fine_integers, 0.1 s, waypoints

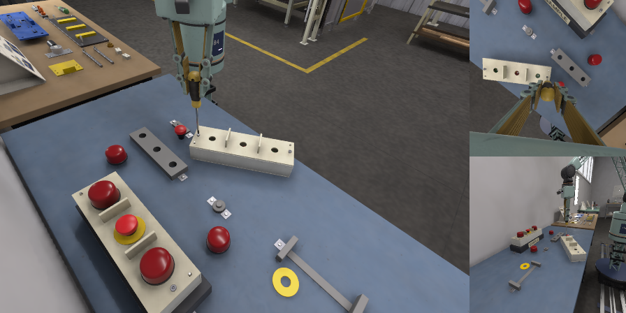R 650 -557 242, 0 0 -100, -84 -55 0, 31. Base. Camera 1085 -895 569, -43 53 -74, 72 69 8
64954,-55666,24194,27602,-14953,-21,3067,0,0,0

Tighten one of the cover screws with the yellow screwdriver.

64972,-55676,23633,27607,-14960,-9,2046,23,-64,7
